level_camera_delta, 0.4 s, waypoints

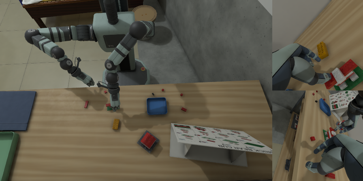R -343 979 514, 4 100 -2, 87 -5 -50, 14, tips 13 20 104, 13 57 105, 6 37 61, -9 34 54. L -174 973 346, -6 100 -6, -15 5 99, 22, tips 13 -14 105, 13 -62 105, 5 -36 62, -8 -34 55. Base. Camera 1037, -4 91 42, 100 4 0

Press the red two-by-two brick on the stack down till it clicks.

R558504478500541500501t500500501i500502500m500500502r500500502 L516490500499501499499t500499499i500501500m500500499r500500500 B500500500
